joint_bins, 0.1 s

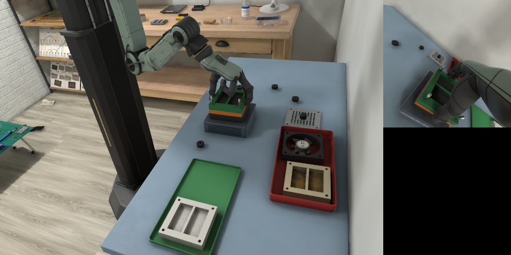R joints 15 -3 128 12 -89 -20, 510 -57 108, 2 -4 -100, 99 13 1, 107, tips 20 -5 149, 31 121 150, 8 120 150, -13 52 67. Torso joints 684. Camera 876 -818 623, -46 66 -60, 86 50 -12

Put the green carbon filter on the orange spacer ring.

128 128 128 128 128 128 206 127 114 126 129 135 126 129 134 127 128 128 128 128
